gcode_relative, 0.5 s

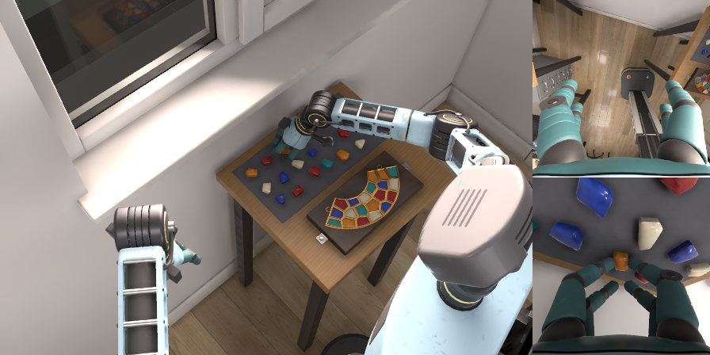R 570 -319 24, 38 15 -91, -37 93 0, 15, tips 18 -15 131, 19 16 131, -19 12 130, -19 -12 130. L 457 219 389, 0 0 -100, 0 -100 0, 112, tips 19 66 131, 19 -66 131, -19 -66 131, -19 66 131. Base. Camera 131 406 1366, 27 -41 -87, -81 -58 2

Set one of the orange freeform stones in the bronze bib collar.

T1 G91 G1 X-0.6 Y-0.2 Z16.2 A0.0 B0.0 C0.0 S0.4
